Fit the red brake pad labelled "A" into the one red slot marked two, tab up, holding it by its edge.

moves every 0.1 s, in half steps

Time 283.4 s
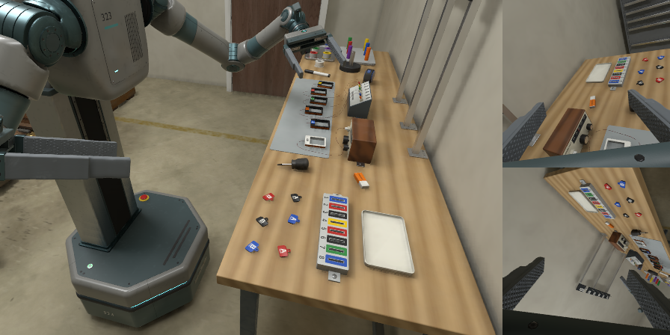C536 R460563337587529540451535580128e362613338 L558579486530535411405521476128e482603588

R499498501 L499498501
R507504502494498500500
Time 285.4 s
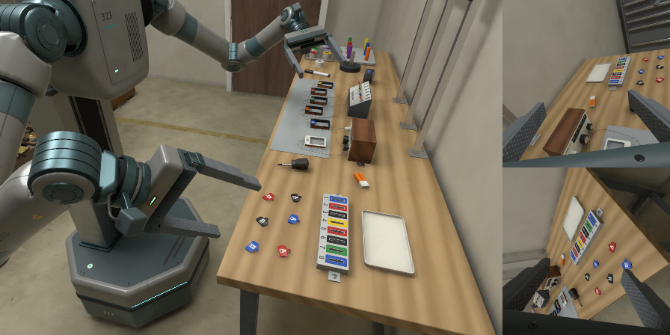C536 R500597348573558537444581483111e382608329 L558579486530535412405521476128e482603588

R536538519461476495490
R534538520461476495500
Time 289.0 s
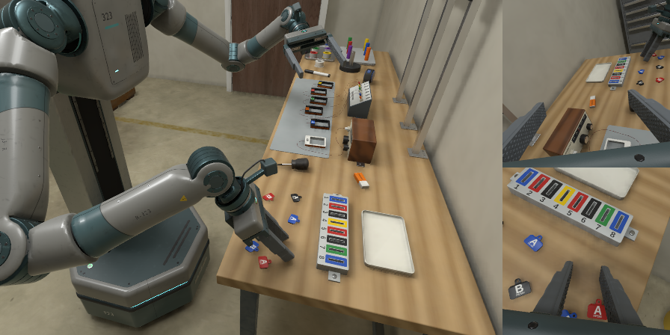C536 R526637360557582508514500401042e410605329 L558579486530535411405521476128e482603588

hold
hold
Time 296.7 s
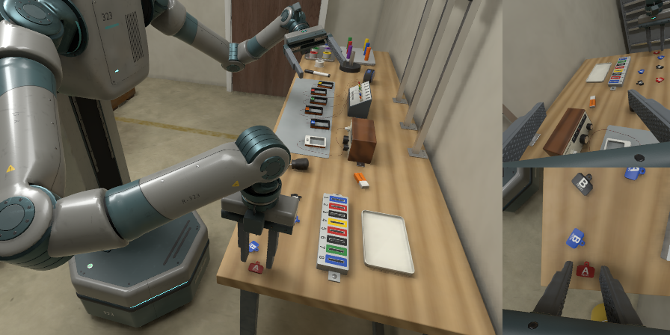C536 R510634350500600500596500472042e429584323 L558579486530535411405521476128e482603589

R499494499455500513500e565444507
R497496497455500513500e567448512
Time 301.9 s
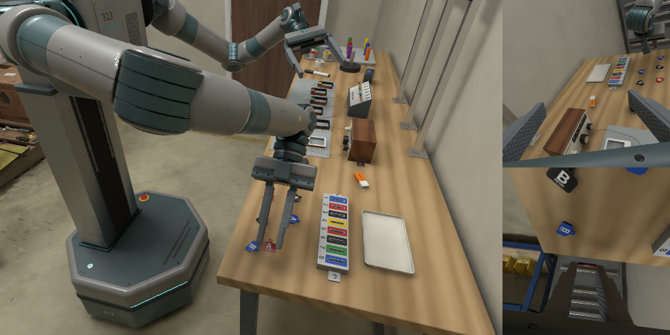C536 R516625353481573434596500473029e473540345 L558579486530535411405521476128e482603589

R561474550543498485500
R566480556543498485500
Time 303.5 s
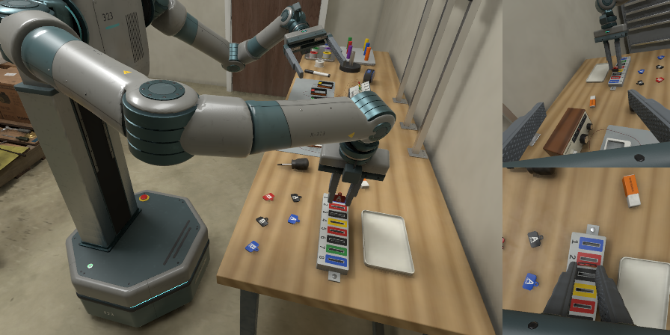C536 R559626389507595530597500477029e472554346 L558579486530535411405521476128e482603589

R505510506523500493500
R501504504514500495500
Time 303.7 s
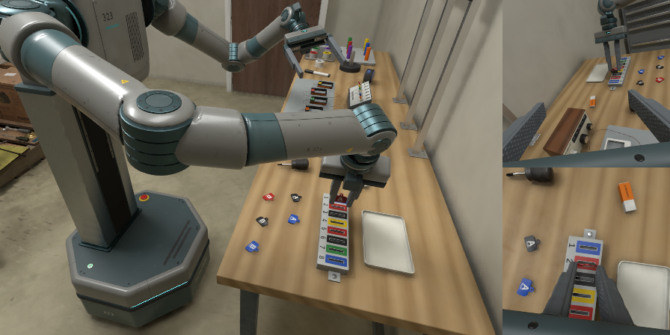C536 R560627389508592538597500477029e471557345 L558579486530535411405521476128e482603589

hold
hold
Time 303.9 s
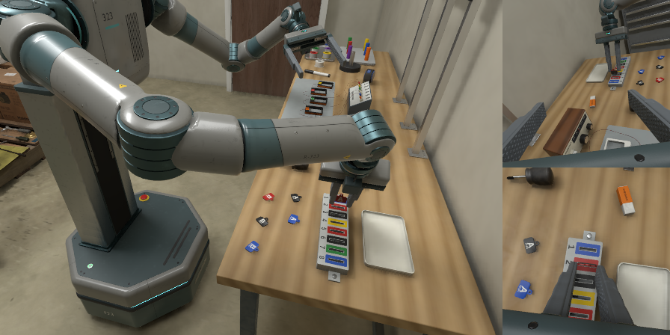C536 R560627390509591540597500477029e470558344 L558579486530535411405521476128e482603589

R497500500
hold
hold
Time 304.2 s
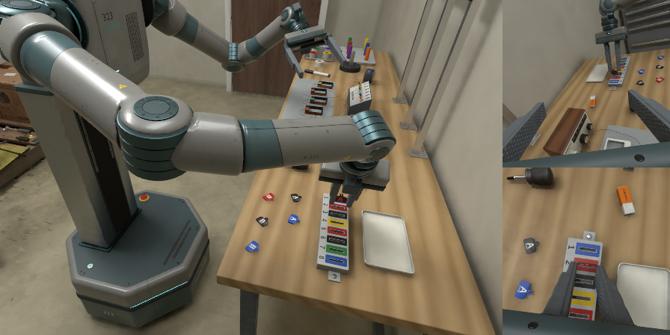C536 R560628390509591541597500477029e470558344 L558579486530535411405521476128e482603589

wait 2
R497496503
hold
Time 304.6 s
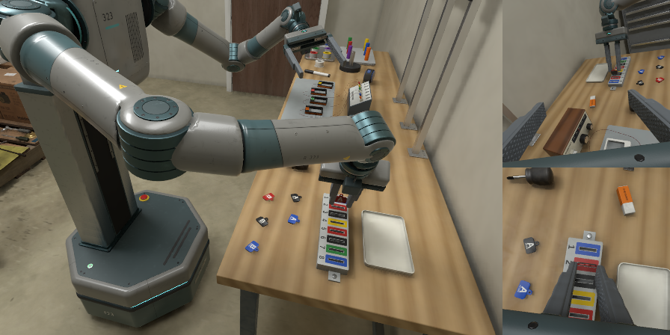C536 R560628390509591541597500477029e470558344 L558579486530535411405521476128e482603589

hold
hold
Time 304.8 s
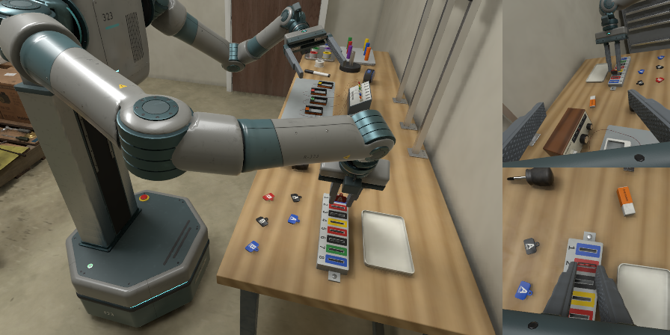C536 R560627390509591540597500477029e470558344 L558579486530535411405521476128e482603589

R499508501
R497518503501500501500
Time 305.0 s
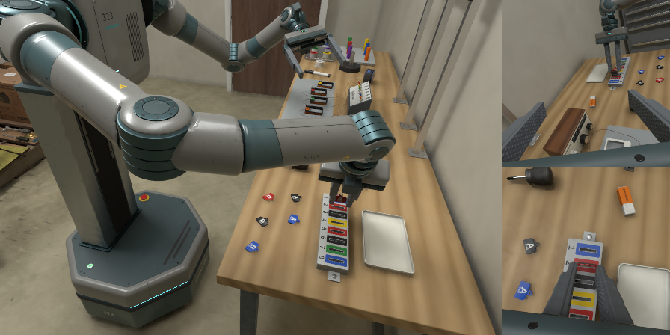C536 R560628390509591541597500477029e470558344 L558579486530535411405521476128e482603589

R497522503
R499518501
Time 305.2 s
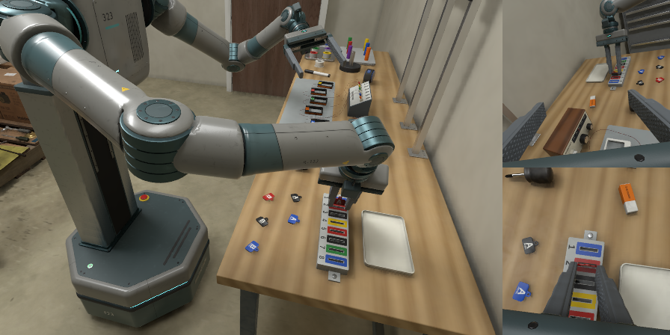C536 R560631390509591541597501477029e471560345 L558579486530535411405521476128e482603589

R499514501
R499510501
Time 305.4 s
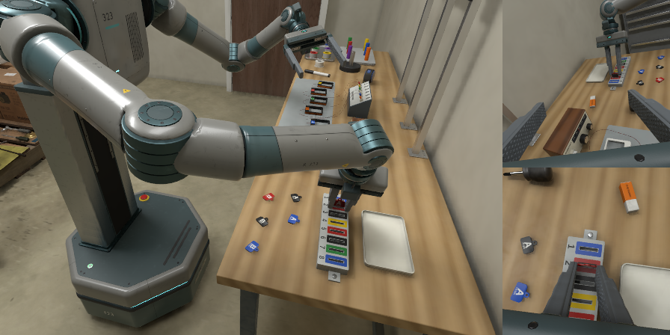C536 R560632390509591541597501477029e471560346 L558579486530535411405521476128e482603589

R496506498
R496502496
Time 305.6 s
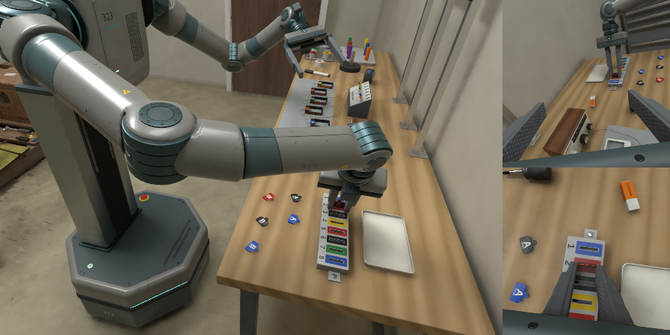C536 R560633390509591541597501477029e471561346 L558579486530535411405521476128e482603589

R497502497
R497504500
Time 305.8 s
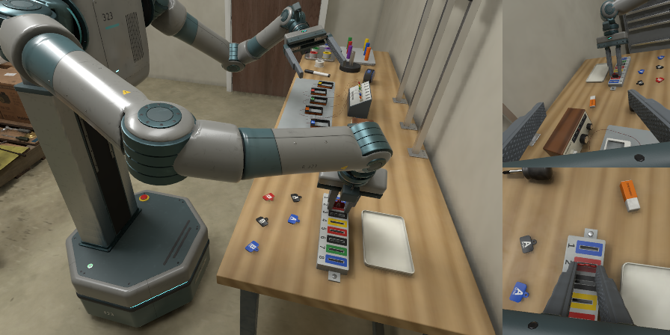C536 R560633390509591541597501477029e471561345 L558579486530535411405521476128e482603589

R499504501
R499504501497500500500
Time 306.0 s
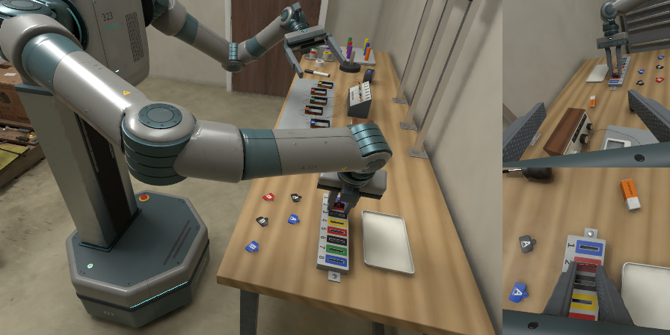C536 R560633390509591541597501477029e471561346 L558579486530535411405521476128e482603589

hold
R497498500
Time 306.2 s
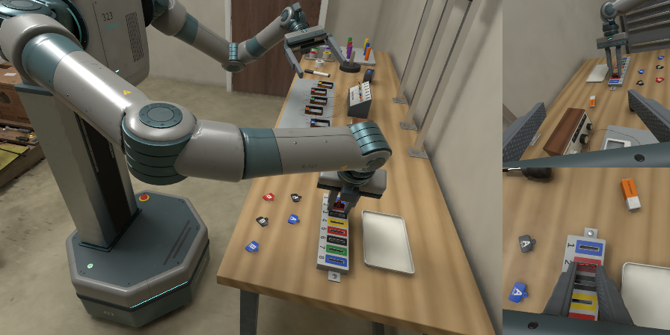C536 R560633390509591540597501477029e471561346 L558579486530535411405521476128e482603589

hold
R497498500499500501500
R497498500490500504500e516484515
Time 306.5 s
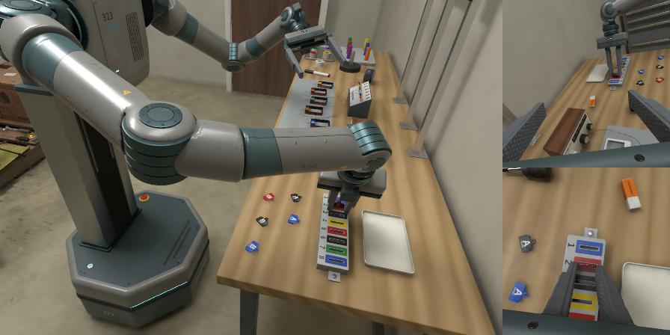C536 R560633390509591540597501477029e471561346 L558579486530535411405521476128e482603589

R497500500478500506500
R497502500468500507500
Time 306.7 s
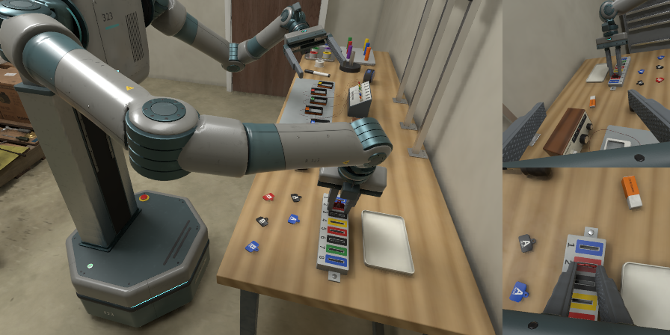C536 R560633390507593535597501477029e472559347 L558579486530535411405521476128e482603589

R497502500463500509500
R497502497460500509500
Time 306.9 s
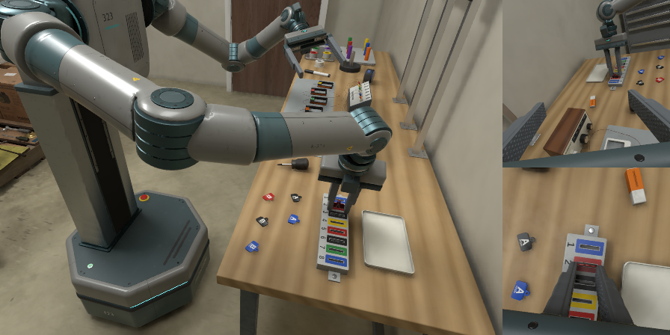C536 R560634390505597525597501477029e475556350 L558579486530535411405521476128e482603589

R497502497460500512500
R497502497465500509500
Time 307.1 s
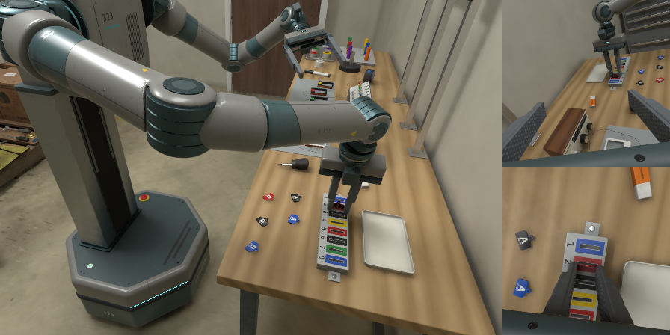C536 R560634390502599513597501477029e478554354 L558579486530535411405521476128e482603589

R497500497471500507500
R497500497
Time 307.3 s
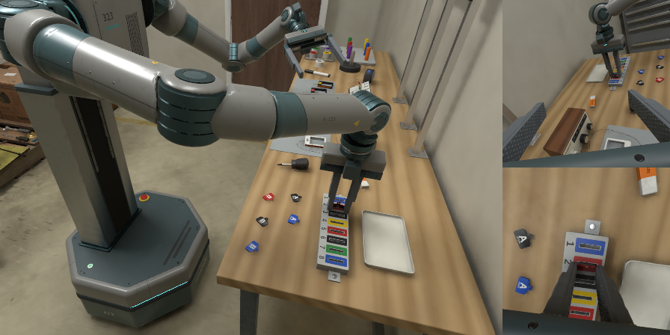C536 R560634390499600503597501477029e481552358 L558579486530535411405521476128e482603589

hold
hold
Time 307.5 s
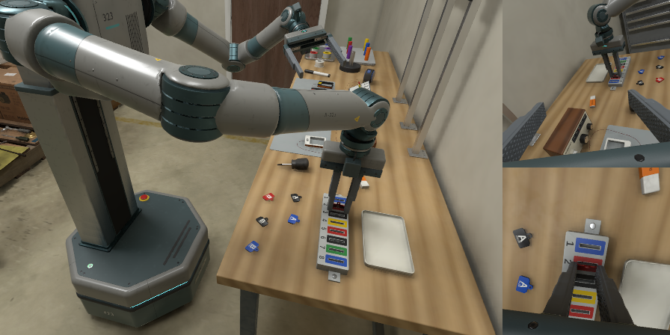C536 R560634390499600500597501477029e482552359 L558579486530535411405521476128e482603589

R497500497500500500521
hold
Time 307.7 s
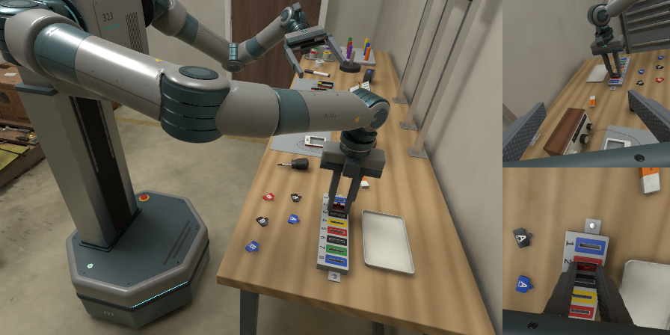C536 R560634390499600501597501477033e482552359 L558579486530535411405521476128e482603589

hold
R499498501
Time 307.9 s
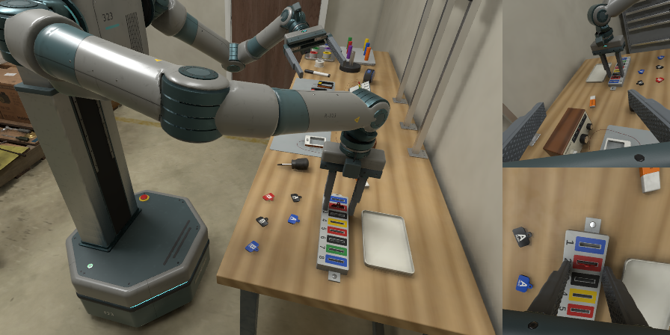C536 R560634390499600500597501477050e482552359 L558579486530535411405521476128e482603589

R499494501
R499476501
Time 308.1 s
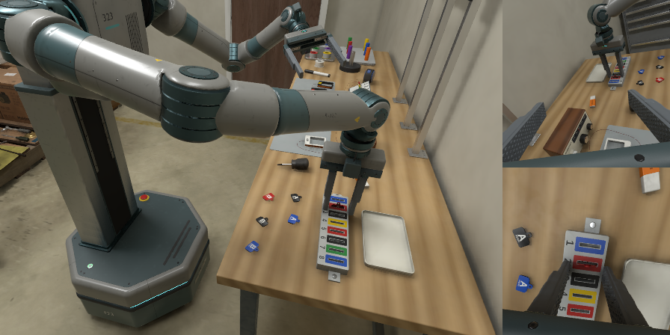C536 R560634390499600500597501477050e482552359 L558579486530535411405521476128e482603589

R496450501500500497520e500470494
R490416501499500490500e489448472
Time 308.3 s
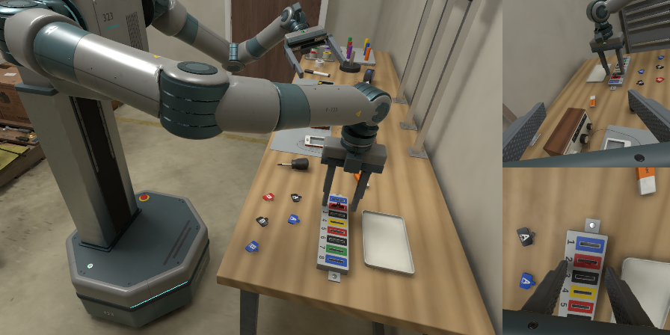C536 R560630390500600500597500477070e482550359 L558579486530535411405521476128e482603589

R484390501498500483540
R472384501494500473540
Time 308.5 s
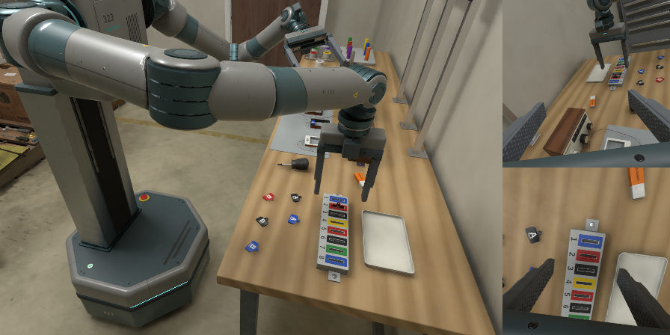C536 R559620390506600499597494477109e479544354 L558579486530535411405521476128e482604589

R463390504495500464530
R456412505494500460500
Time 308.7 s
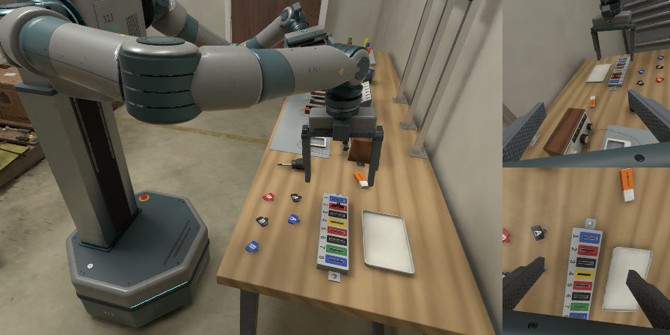C536 R555611390517598497596482477128e474538347 L558579486530535411405521476128e483603589

R452432506495500456500
R447454507495498456500
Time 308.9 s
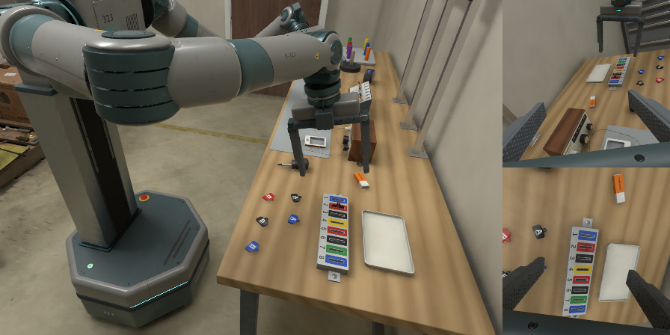C536 R551605391531595495592469477128e468535340 L558579486530535411405521476128e482604589

R444468507494498457500
R449482508495498464500
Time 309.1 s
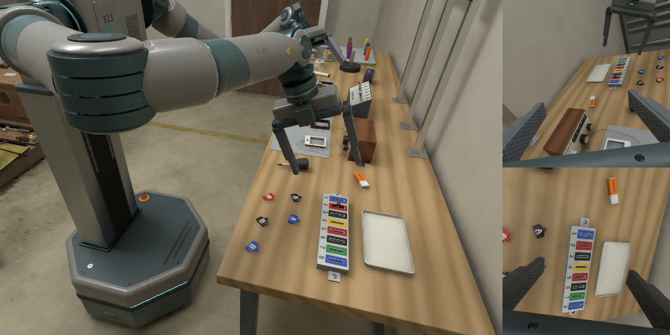C536 R546603391543590493588457479128e462534334 L558579486530535411405521476128e483604589

R458490508497500473500
R476496506499500484500
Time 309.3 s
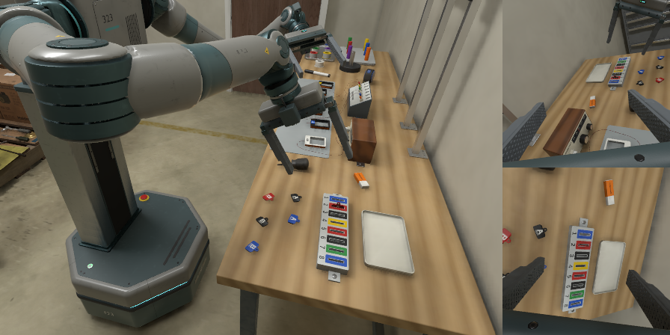C536 R543602392550586493584449479128e458535331 L558579486530535411405521476128e483604589

hold
hold
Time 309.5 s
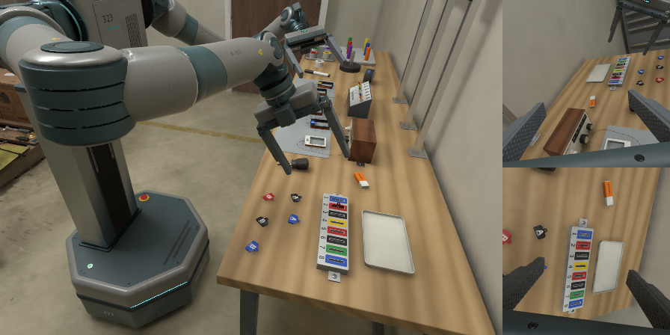C536 R543602392552585493583448479128e457536330 L558579486530535411405521476128e483604589

R497500500
hold
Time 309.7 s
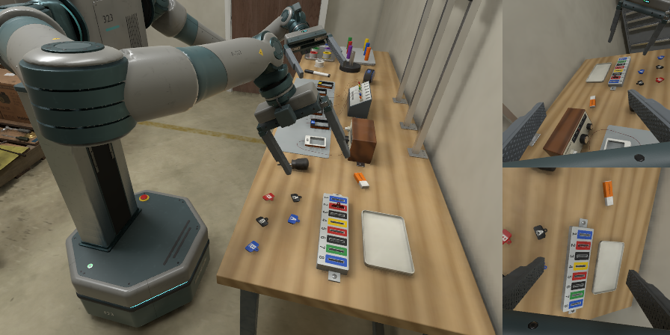C536 R543602392552585493583448479128e457536330 L558579486530535411405521476128e483604589

hold
hold
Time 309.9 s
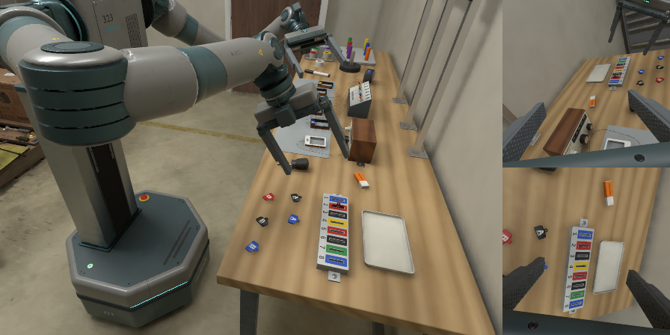C536 R542602392551585493583448479128e457536330 L558579486530535411405521476128e483604589

hold
hold
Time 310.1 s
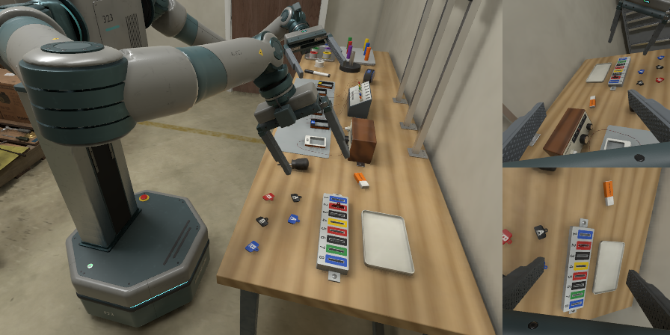C536 R542602392551586493583448479128e457536330 L558579486530535411405521476128e483604589

done
